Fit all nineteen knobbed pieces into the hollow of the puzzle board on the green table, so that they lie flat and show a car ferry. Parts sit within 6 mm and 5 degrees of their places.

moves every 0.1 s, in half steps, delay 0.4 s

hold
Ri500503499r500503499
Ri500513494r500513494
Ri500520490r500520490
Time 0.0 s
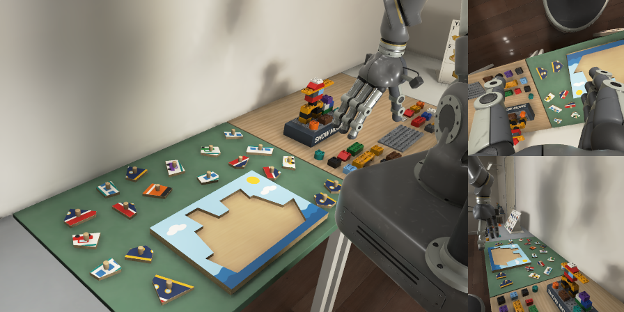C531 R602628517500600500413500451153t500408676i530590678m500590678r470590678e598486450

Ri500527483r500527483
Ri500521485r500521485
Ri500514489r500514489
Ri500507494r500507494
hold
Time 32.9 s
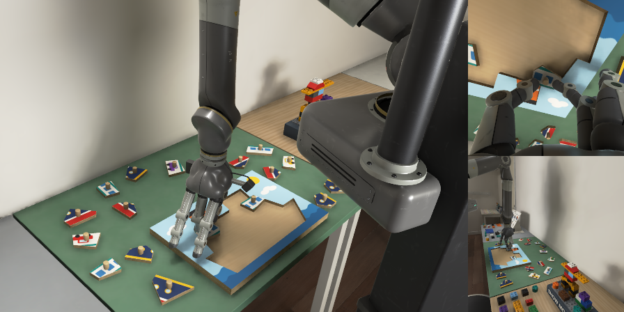C531 R504681474500600500457500410032t500471676i530610669m500527678r470613667e510513471

R398496483500458500500i500505496r500505496
R392500483500454500500i500504496r500505496e476522465
R392500483500454500500r500504496e477526469
R393500481500454500500e477530480
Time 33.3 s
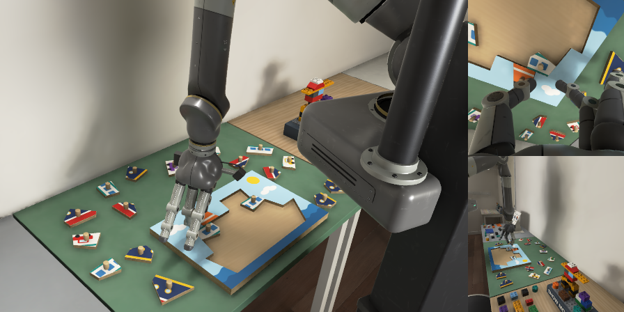C531 R493676472500600500472500404037t500469676i530620661m500529678r470618663e508510464

R393500481500454500500e479534487
R392500483499456502500e480540491
R394500483499456502500
R406504485499460502500
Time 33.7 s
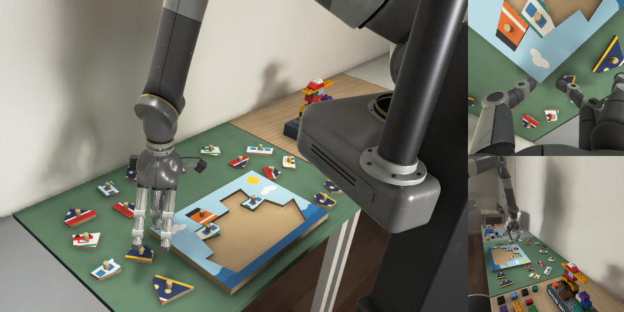C531 R469676468500600500507500400038t500469676i530624657m500529678r470623658e503516457

R422510487499466502500
R444516492501476503500
R460518493501484503500
R479518495499490502500
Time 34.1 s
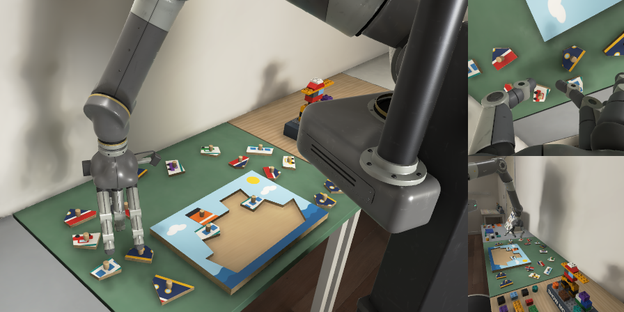C531 R446676464501600500541500409038t500469676i530625657m500529678r470625657e499526456

R488516498
R496510501
R500504500500500500500
hold
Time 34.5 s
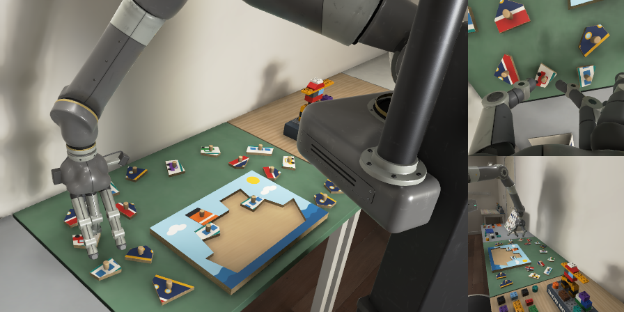C531 R434679462500600500556500417038t500469676i530625657m500529678r470625657e496534456

hold
R502510501t500505500m500495500
R503522499m500494500
R501524498t500505500m500494500
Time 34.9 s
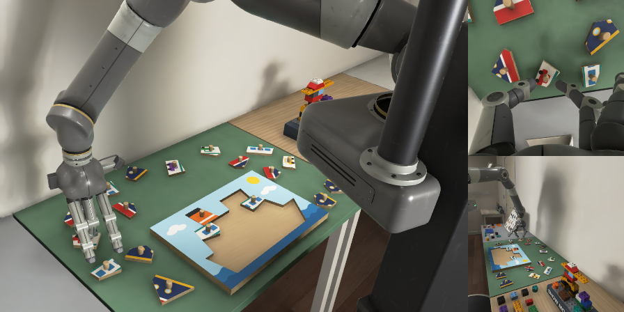C531 R433681462500600500557500418038t500469676i530625657m500529678r470625657e496536456

R498520499t500505500m500494500
R502514501t500505500m500494500
R502508501t500505500m500494500
R500504500t500505500m500494500
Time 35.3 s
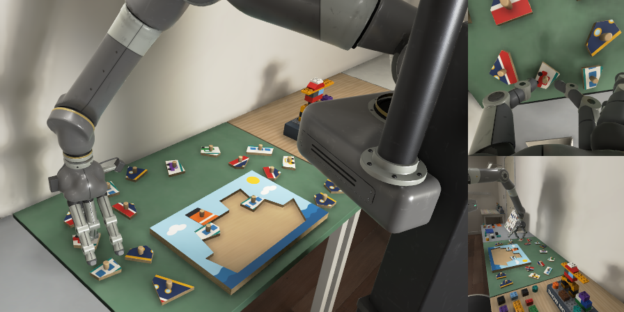C531 R433685462500600500557500418030t500472676i530625657m500525678r470625657e495539456

Rt500505500m500494500
Rt500505500m500494500
Rt500505500m500494500
Rt500502499m500496498
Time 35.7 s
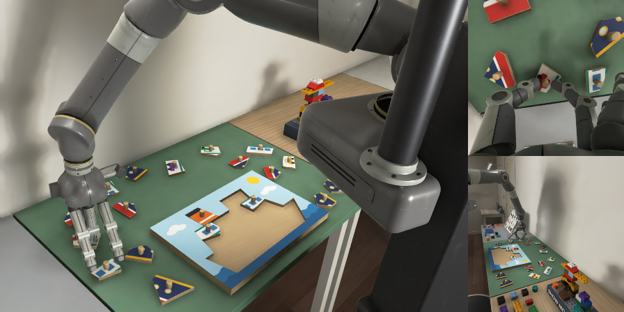C531 R433687462500600500557500418017t500478676i530625657m500518678r470625657e495541456

Rt500505498i500496503m500491496r500496504
R500494500t500508496i500493506m500486493r500493506
R502486501t500509496i500492506m500485493r500493506
R506476502502506501500t500510496i500492506m500485493r500492506
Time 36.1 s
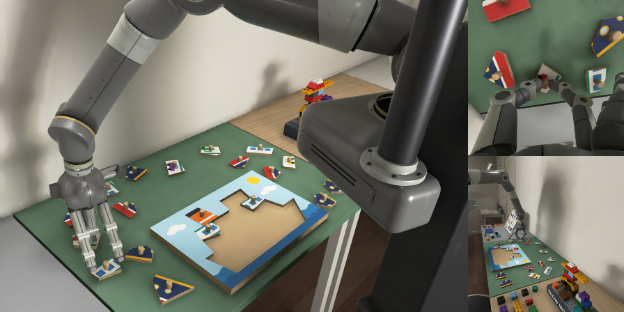C531 R433687462500600500557500418009t500481676i530625657m500514679r470625657e495541456

R515468501500512500500i500492506r500492506
R530462499500526500500i500492505r500492506
R546460503500544500500i500492505r500492505
R565466503500560500500i500492505r500492505e515438480
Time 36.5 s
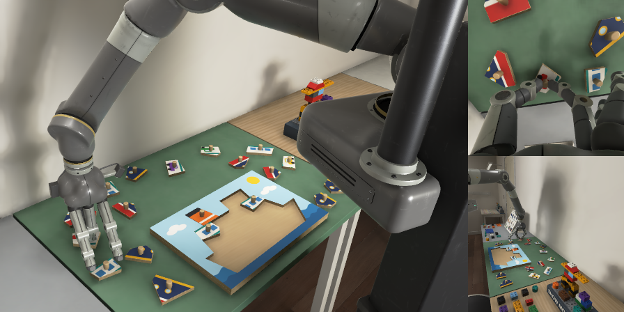C531 R434686462500600500556500417007t500482675i530617663m500513678r470618662e495538456

R577476503500572500500i500492504r500492505e515442475
R586486501499580497500i500492504r500492505e514450477
R590494503499582497500i500493504
R592500503500584500500
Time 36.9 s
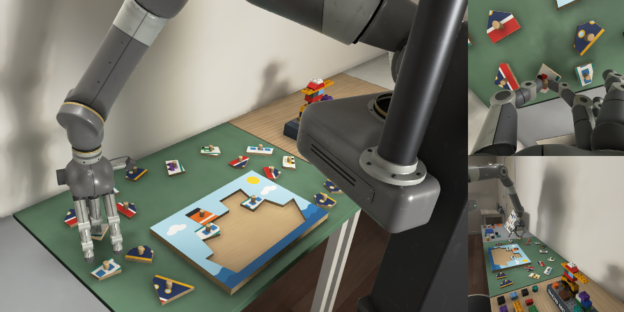C531 R441677462499600500533500406007t500482675i530608669m500512678r470608670e498525454

R592500503500584500500i500495503m500485494r500499500
R592498503499584497500
R592500503499584497500
R592500503501584498500r500497501
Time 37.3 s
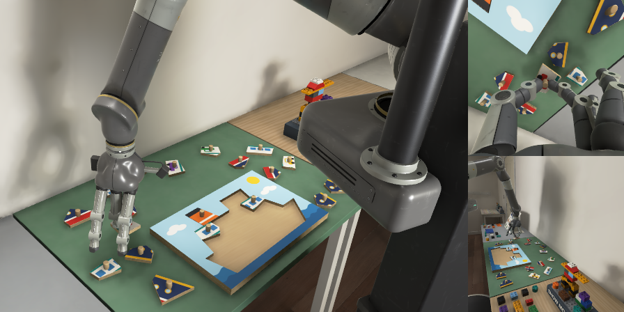C531 R460675463499600500472500404007t500482675i530599674m500512678r470600675e501515450

R590500501501584498500
R590500501498584499500
R590502503498582499500r500498501
R579502503500572500500
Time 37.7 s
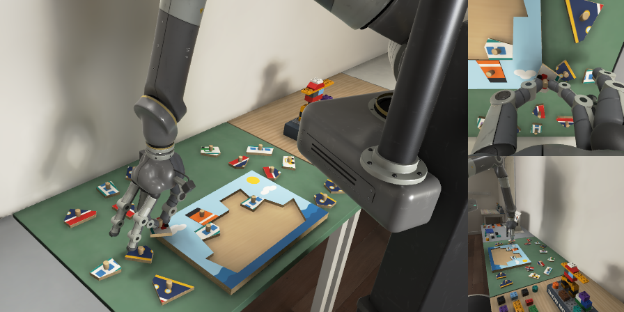C531 R481675463500600500419500441007t500482675i530595676m500513678r470599675e505510451

R567504501501562498500
R548510501499546497500e526512572
R534516501498530499500e523522569
R520518503500518500500e511522544
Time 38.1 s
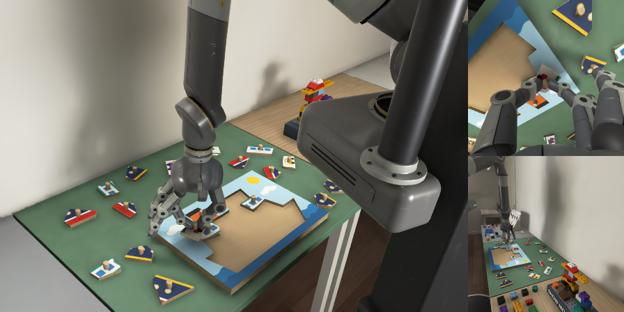C531 R501675464500600500400500502007t500482675i530595676m500512678r470596676e510507464

R511518499500508500500e502520526
R503514499e497516514
R500512500e496512507
R500508500499500502500e498508506
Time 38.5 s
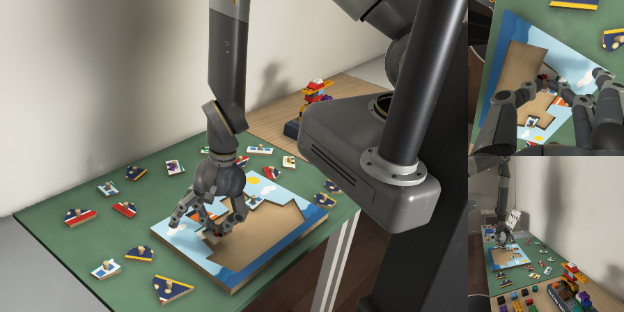C531 R510678464500600500406500533007t500482675i530595676m500512678r470595676e514511477

R500504500e501504504
Re501502503
hold
hold
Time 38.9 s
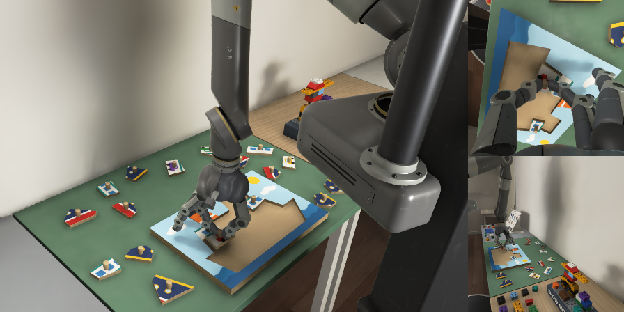C531 R511681464500600500406500535007t500482675i530595676m500512678r470595676e514514480

R500502500
R499506502500498500500
R499510502
R500512500
R498510499
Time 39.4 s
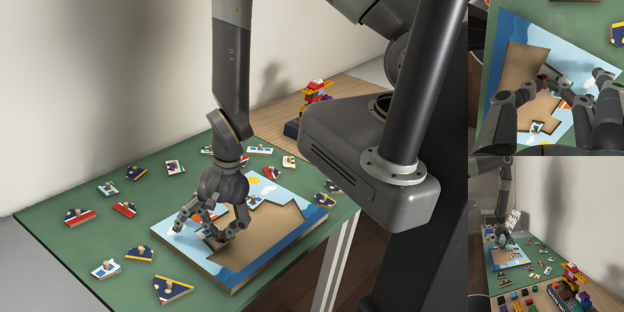C531 R511681464500600500406500535007t500482675i530595676m500512678r470595676e514514480

R497508501
R496506501
R494504500
R496502501
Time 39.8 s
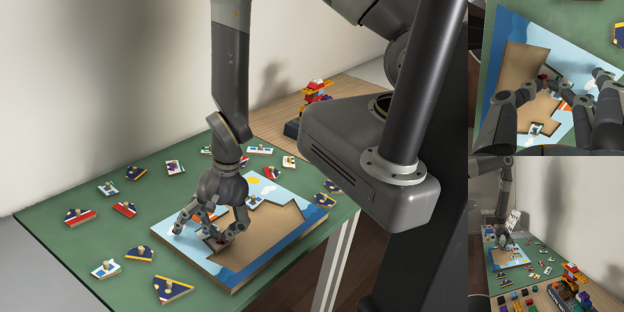C531 R511683464500600500406500534007t500482675i530595676m500512678r470595676e513517481

R497502501
hold
hold
R498498499t500507497m500489495
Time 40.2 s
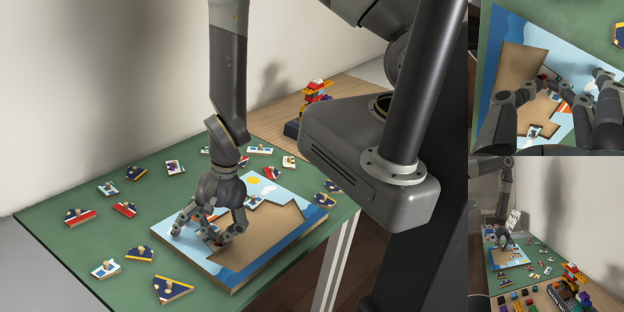C531 R510685465500600500406500534007t500482675i530595676m500512678r470595676e512518480

Rt500502499m500496498
Rt500499500m500501500
Rt500498500m500502500
Rt500497500m500503500
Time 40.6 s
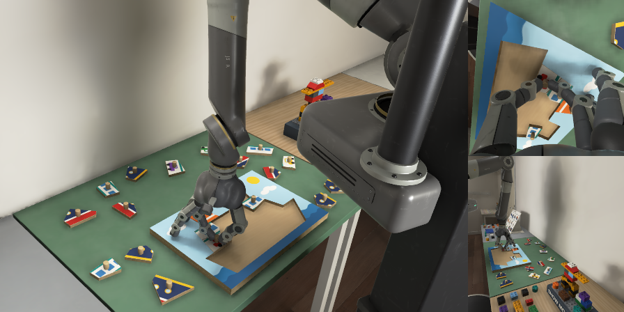C531 R510685465500600500406500534007t500482675i530595676m500512678r470595676e512518480

R500498500t500496500m500504500
R500490500t500488500i500515492m500513500r500514492
R499482502501498498500i500520489m500514500r500517491
R493474508501494498500t500493500i500523486r500520488
R486468516502490501500t500497500i500515489m500505500r500516489
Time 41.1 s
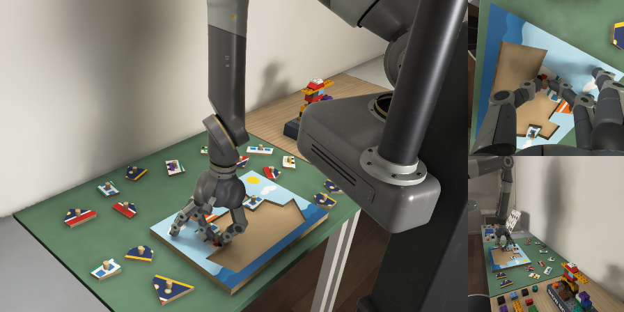C531 R509684465500600500406500534013t500479676i530595676m500515678r470595676e512518480

R472470533502482501500i500510492r500512491
R459478552503474499500r500507494
R438488570505464497500i500503497r500504496
R425496585505456497500r500503497
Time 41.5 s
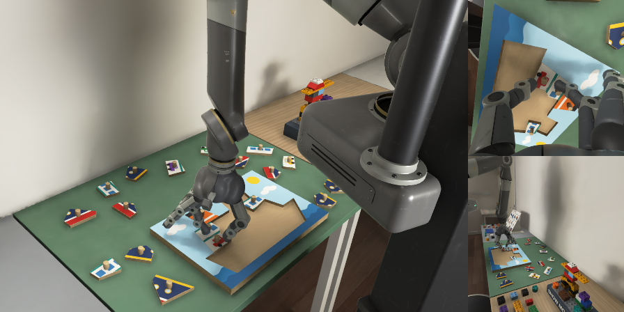C531 R508680466500600500405500531037t500469676i530617664m500529678r470614666e512511474

R421500592504452499500i500501499r500504496
R422500594506450502500
R422500594506452502500e487530513
R423500592506452502500i500504496e489534520
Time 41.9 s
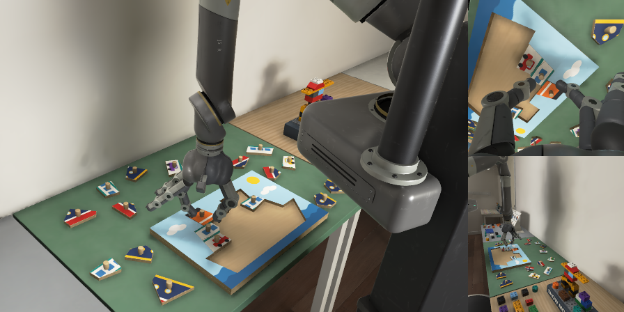C531 R497676479500600503400500508038t500468676i530623659m500529678r470621660e508510464

R419500591506452502500i500503497
R423500592505452504500i500503497
R423498592505452504500i500504496
R425500591504454506500
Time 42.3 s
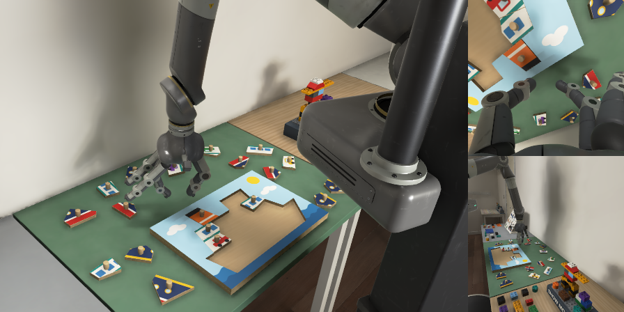C531 R479676499498600506404500471038t500468676i530622659m500530678r470621660e505517466

R433504581504458506500
R444510568503466505500
R458514551503474503500
R471518535503482503500
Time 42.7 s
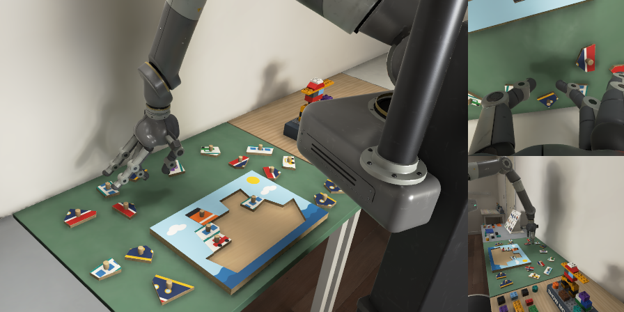C531 R462676520495600508422501437038t500468676i530622659m500530678r470621660e506527477

R482518517501490503500
R490516509501496503500
R497510503
R500504500
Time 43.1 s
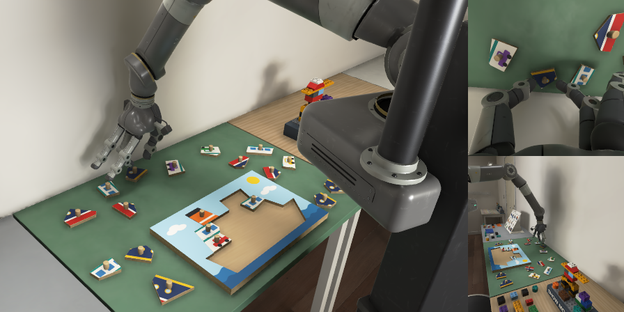C531 R451678534491599508440501420038t500468676i530622659m500530678r470621660e508538485

hold
hold
hold
R500512500t500504500i500503498m500495500r500503497
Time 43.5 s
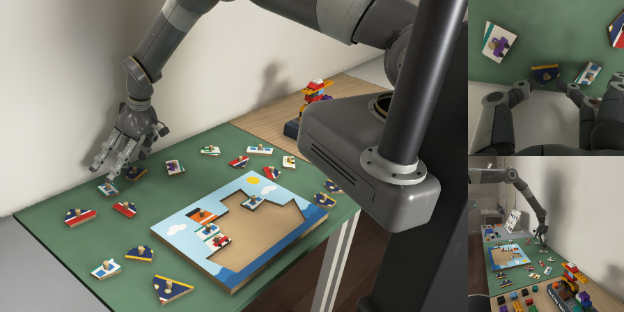C531 R449681535490599508442500418038t500468676i530622659m500530678r470621660e508541486

R500522500t500505500e496520499
R500524500t500505500m500495500e494522498
R498518499t500505500m500494500r500504496e496518501
R500514500t500505500m500495500e499512502
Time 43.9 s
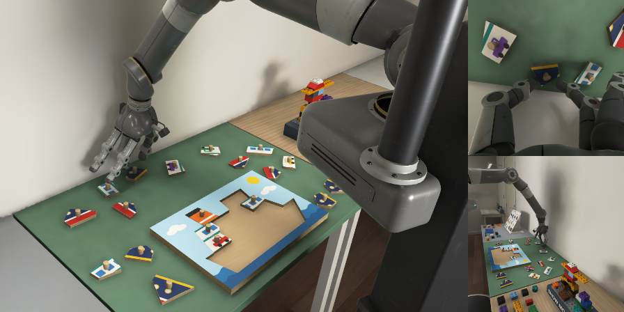C531 R449682535489599508442500418037t500469676i530623659m500529678r470621660e508541487

R503512499t500505500m500494500e499510502
Rt500505500m500494500e498504499
R500502500t500505500m500494500
Rt500505500m500494500
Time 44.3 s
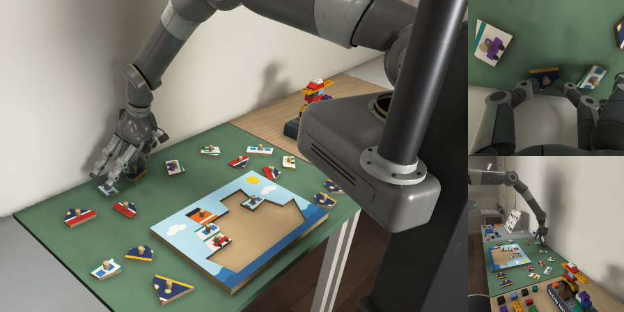C531 R449687535490599508442501418023t500475676i530625657m500522678r470620661e507546486

R500500500t500505500m500494500
Rt500505500m500498500
Rt500502499i500499501m500495498r500504496
R500494500t500505497i500494505m500490495r500502499
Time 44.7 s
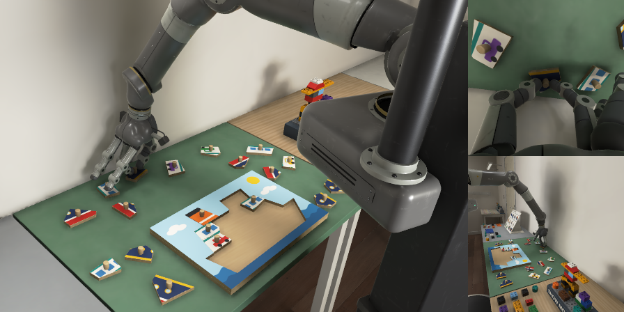C531 R449688535489599508442501418012t500481676i530625657m500515678r470620661e507546486

R501486498t500508496i500493506m500484493r500497502
R504474495500506500500t500509496i500492506r500494505
R510468489500512500500i500492506r500492506
R518464479500526500500i500492506r500492506
R529462465500542500500i500492505
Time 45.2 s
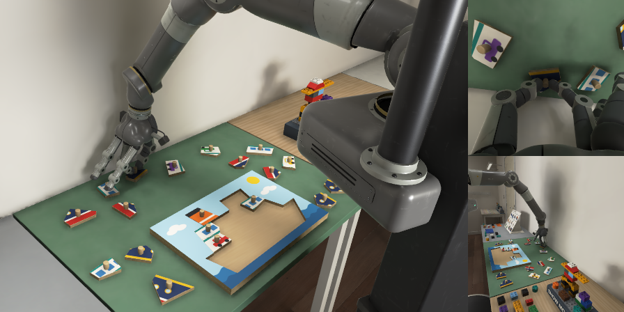C531 R449687535489599508442500418008t500482676i530621660m500513678r470620661e507545486

R538466449498558499500i500492505r500498501
R546476439498570499500i500492505
R552486433501578498500i500492505e474462413
R555494430501582498500i500492504e472478408
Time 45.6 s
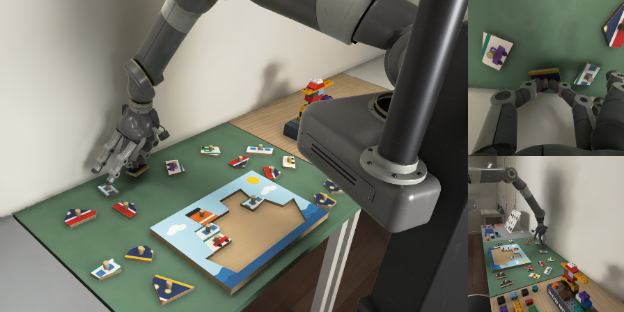C531 R451680532490599510430500428007t500482675i530612667m500513678r470608670e506534481

R555498430500582500500t500509497i500493504e477484412
R555500432498582499500e480492415
R555500432499582497500i500496502r500505497e483496418
R555502430499582497500e486498422
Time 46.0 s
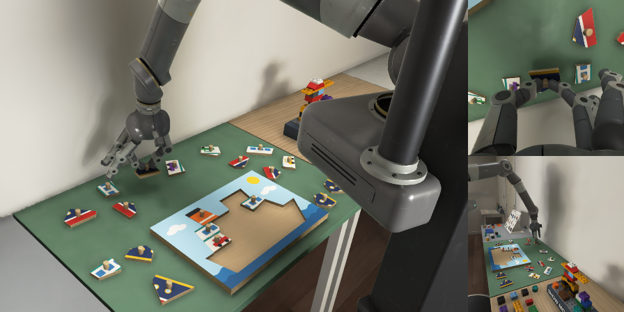C531 R462675518496599513403499476007t500482675i530602673m500513678r470603673e501525463

R555500430499582497500
R555500430501582498500
R555502430500584500500
R557502431498584499500
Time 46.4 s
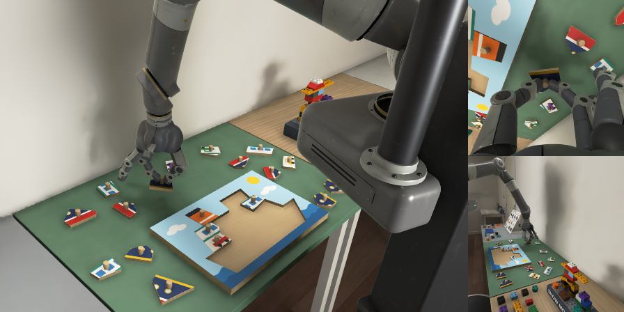C531 R475675503504599512408499539007t500482676i530596676m500513678r470604673e498523446

R556500432498582499500e503500448
R555500432498582499500e505498449
R555500430498582499500
R556500432498582499500
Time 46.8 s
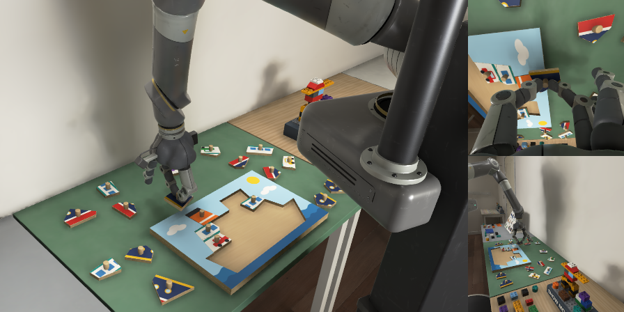C531 R487675487510599507450499587007t500482676i530595677m500513678r470608671e497522432

R556500432500582500500
R556500432500580500500e508494469
R550502439498572499500e504498474
R542506451498560499500
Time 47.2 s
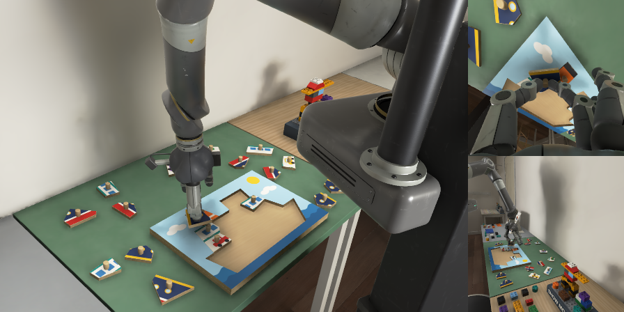C531 R499675471512599499512500599007t500482676i530595677m500513678r470608671e499520423

R530512466499544497500
R523516476498530499500
R513516485500518500500
R507516492500508500500
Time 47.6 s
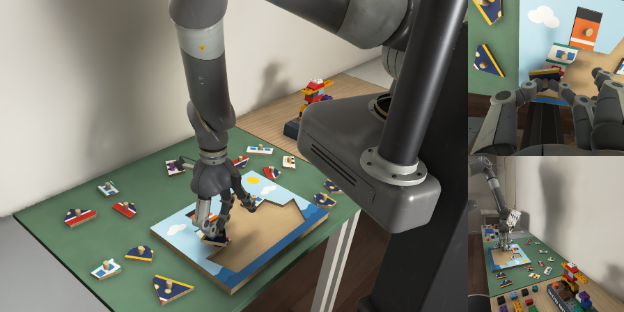C531 R511675457509599492565500576007t500482676i530595677m500513678r470608670e500519417

R501514496
R500512500
R500508500
hold
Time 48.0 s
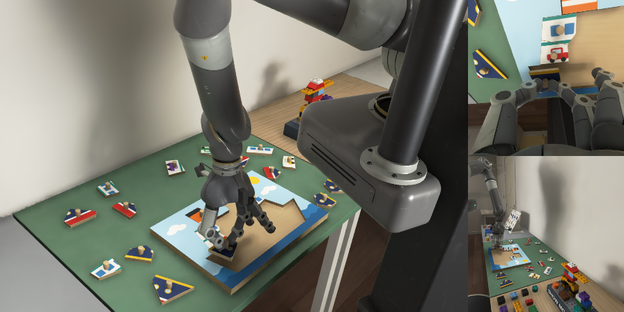C531 R515679453508599490579500561007t500482676i530595677m500513678r470608670e499522416

R500500500
hold
hold
R501502503500498500500
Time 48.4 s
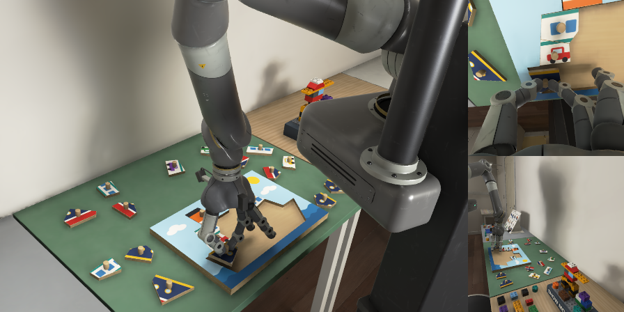C531 R515681452508599490579500561007t500482676i530595677m500513678r470608670e498524416

R501506503500496500500
R499510502500496500500
R500512500
R500512500
R498510499
R494506500
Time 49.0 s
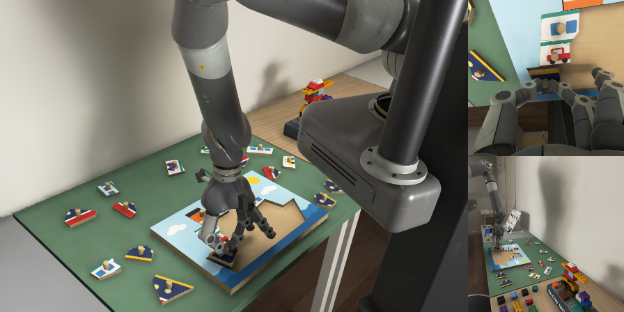C531 R515682453508599490578500562007t500482676i530595677m500513678r470608670e497526417

R492504499
R494502500
R496500499
hold
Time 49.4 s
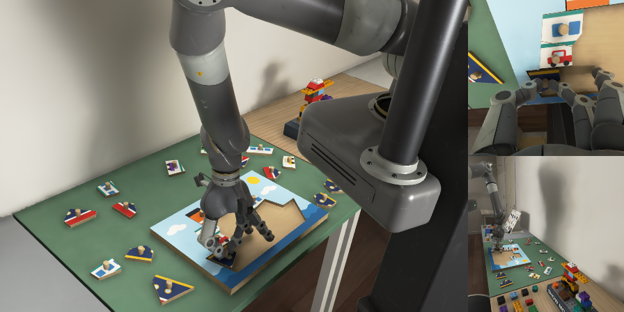C531 R515684453508599490578500563007t500482676i530595677m500513678r470608670e497528417

hold
hold
Rt500504498m500493497
Rt500499500m500499500
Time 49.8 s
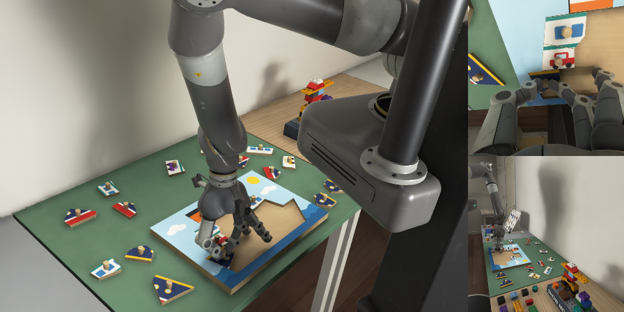C531 R514685452508599490578500563007t500483675i530595677m500513678r470608670e497528417

Rt500498500m500501500
R500498500t500497500m500502500
Rt500496500m500504500
R500498500t500492500i500509496m500509500r500505497
R500492500t500488500i500517491m500514500r500511492
R499482502t500491500i500521487
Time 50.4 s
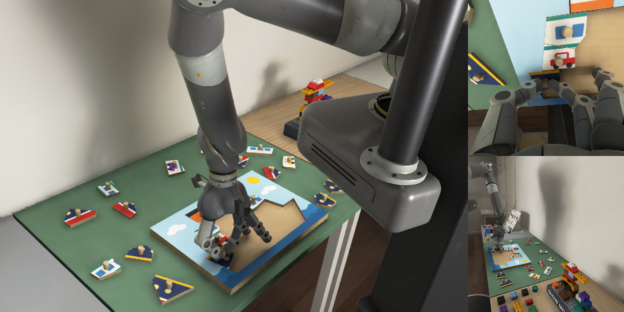C531 R513685452508599490578500563011t500481676i530595677m500515678r470608670e497527417

R490474499500496500500i500518487r500506495
R479468495500490500500i500512491m500502500r500505495
R458470492502480501500i500508493r500507494e517470474
R437478487503470503500i500505496r500507494e516482465
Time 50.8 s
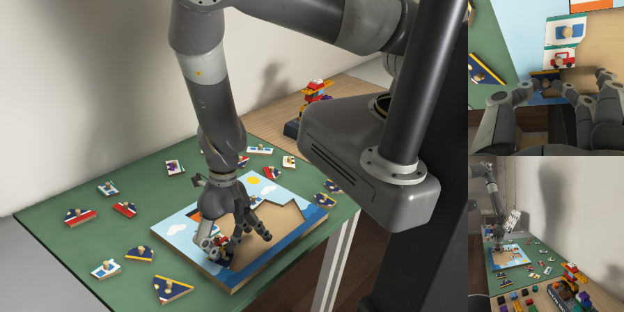C531 R513683452508599490578500563030t500472676i530607671m500525678r470614666e498525417

R410490480503458503500e513494462
R391498478504450506500e509508461
R385500478504448506500r500501499e505516461
R383498478502448507500e499522470
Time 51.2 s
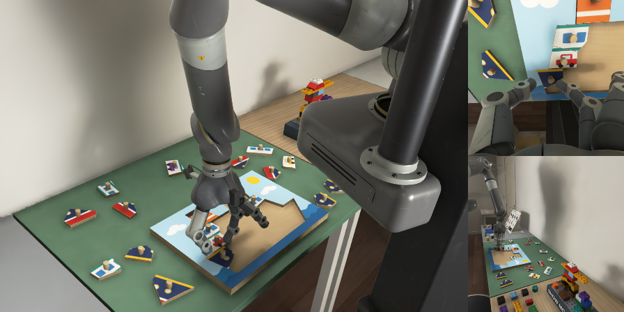C531 R506677451508599492570500571038t500469676i530622659m500529678r470622659e501519412

R383498478502448507500
R389502480502448507500
R399504479501454509500
R417510483500462506500
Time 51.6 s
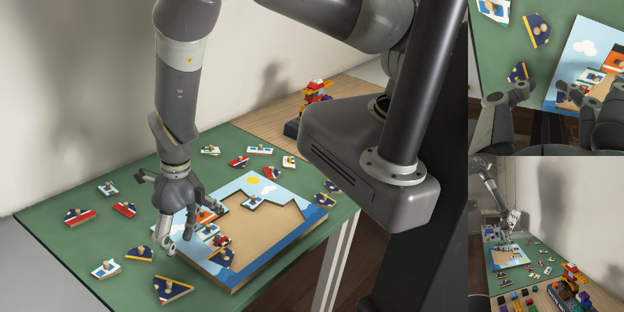C531 R482676446507600497539500592038t500469676i530625657m500529678r470624657e502522404

R438514490500472506500
R458520494499482504500
R476518496499490504500
R490516499499494502500
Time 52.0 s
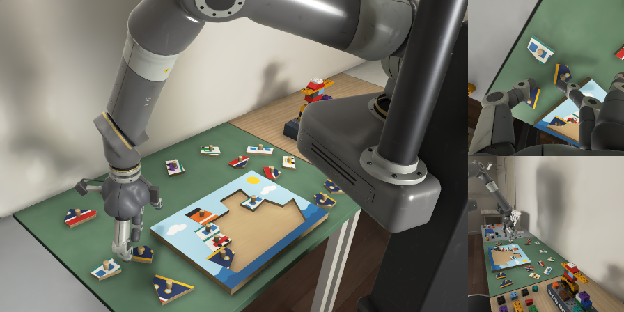C531 R459677442502600500502500600038t500469676i530624657m500529678r470624657e500529403

R496508499
R500504500
R500502500
hold
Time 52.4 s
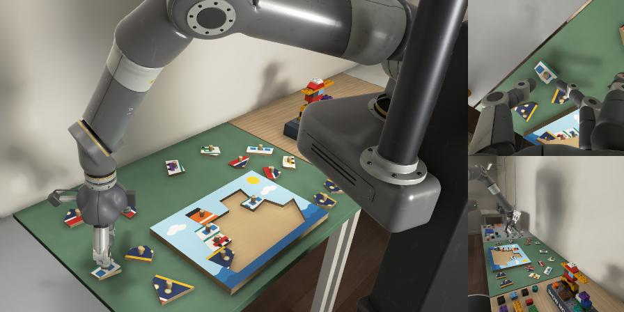C531 R450681440501600500489500599038t500469676i530624657m500529678r470624657e498534404

hold
R502510501t500504500m500495500
R502520501t500505500m500494500
R501522503m500494500
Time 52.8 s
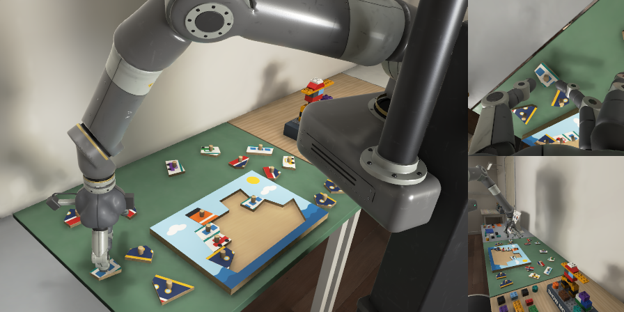C531 R450682440500600500489500599038t500469676i530624657m500529678r470624657e498534405

R499518502t500505500m500494499
R502514501t500504500m500494499
R501510498t500504500m500495500
Rt500504500m500496500
